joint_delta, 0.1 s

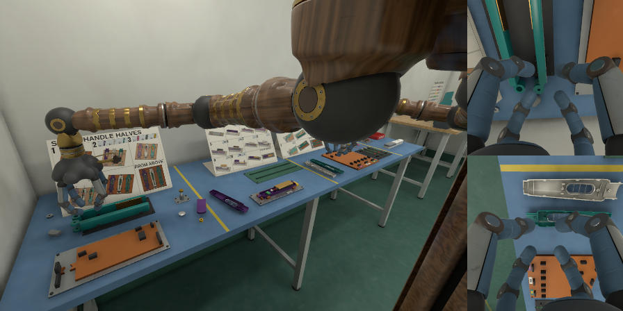R joints 74 74 -88 108 75 -97 70, 610 -453 929, 0 0 -100, 80 -60 0, 48, tips 0 -34 179, 34 0 179, 0 34 179, -34 0 179. L joints 1 77 89 82 -77 -89 -34, 610 695 904, -1 0 -100, -65 -76 1, 47, tips 0 34 179, 35 0 179, 0 -33 179, -35 0 179. Torso joints 325. Base. Camera -125 494 1339, 84 -38 -39, -40 -91 2

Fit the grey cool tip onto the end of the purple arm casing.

R500501501500501499500499t500500500i501500500m499501500r500500500 L567508503407490525558501t500500499i500500501m500500500r499500500 T499 B500500500
